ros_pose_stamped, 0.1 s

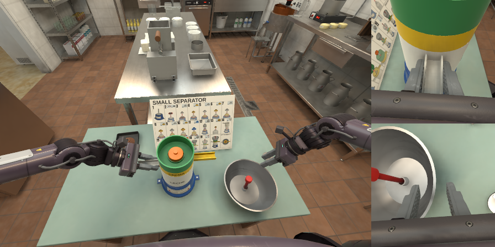R 405 -381 125, 7 47 -88, 80 -55 -23, 40. L 402 88 186, -1 -86 -50, -100 1 1, 26. Base. Camera 133 -8 720, 66 -6 -75, -9 -100 0
right_pose: {position: {x: 0.4048, y: -0.3810, z: 0.1251}, orientation: {x: -0.870, y: -0.429, z: -0.140, w: 0.199}}
right_gripper: {position: 0.0398}
left_pose: {position: {x: 0.4020, y: 0.0877, z: 0.1858}, orientation: {x: 0.611, y: -0.615, z: 0.348, w: 0.355}}
left_gripper: {position: 0.0258}
base: {forward: 0.0000, left: 0.0000, turn_left: 0.000}

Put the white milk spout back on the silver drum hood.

right_pose: {position: {x: 0.4044, y: -0.3809, z: 0.1253}, orientation: {x: -0.870, y: -0.429, z: -0.140, w: 0.199}}
left_pose: {position: {x: 0.4020, y: 0.0872, z: 0.1781}, orientation: {x: 0.609, y: -0.613, z: 0.352, w: 0.359}}
left_gripper: {position: 0.0000}
base: {forward: 0.0001, left: 0.0001, turn_left: 0.000}
